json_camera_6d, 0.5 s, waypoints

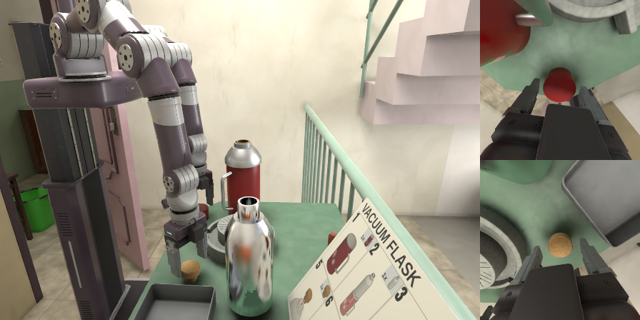R -126 253 746, 3 94 33, -62 28 -73, 76. L -141 158 1035, 2 94 34, -76 23 -61, 78. Base. Camera 539, -2 -94 -33
{"right": {"position": [-0.126, 0.253, 0.746], "rotation": [0.780, 0.184, -0.598, -0.625, 0.278, -0.730], "gripper": 0.076}, "left": {"position": [-0.141, 0.158, 1.035], "rotation": [0.652, 0.244, -0.718, -0.758, 0.232, -0.609], "gripper": 0.078}, "base": [0.000, 0.000, 0.000]}

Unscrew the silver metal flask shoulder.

{"right": {"position": [-0.126, 0.225, 0.747], "rotation": [0.795, 0.137, -0.591, -0.603, 0.281, -0.746], "gripper": 0.036}, "left": {"position": [-0.130, 0.050, 0.998], "rotation": [0.499, 0.285, -0.818, -0.866, 0.184, -0.464], "gripper": 0.078}, "base": [0.000, 0.000, 0.000]}
